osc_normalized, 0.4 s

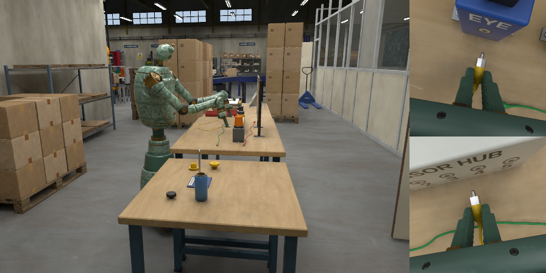R 586 -29 913, 35 1 -94, 2 -100 0, 13. L 580 437 915, 35 0 -94, 2 -100 1, 13. Base. Camera 787 -2437 1406, -15 96 -23, 99 16 -1

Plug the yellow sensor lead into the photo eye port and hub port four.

[0.019, -0.011, 0.003, 0.000, 0.000, 0.000, 1.00, 0.016, 0.006, 0.002, 0.007, 0.000, 0.000, 1.00, 0.000, 0.000, 0.000]
